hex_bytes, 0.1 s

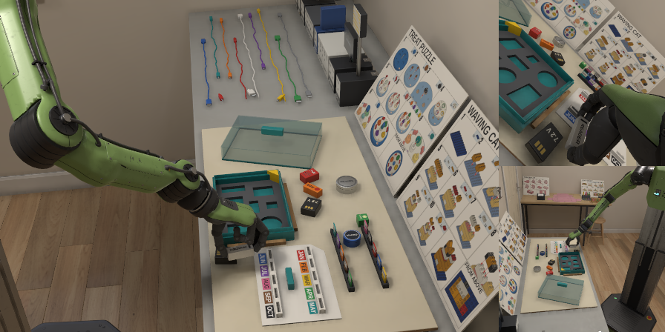R -64 905 1054, 6 99 -8, 97 -4 25, 51, tips 15 13 124, 23 79 125, 6 79 125, -10 42 56. Base. Camera 1789, -3 55 83, 100 5 0

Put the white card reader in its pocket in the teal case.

9098507A680180F8279E3800800800800800800800800800800800800800800800
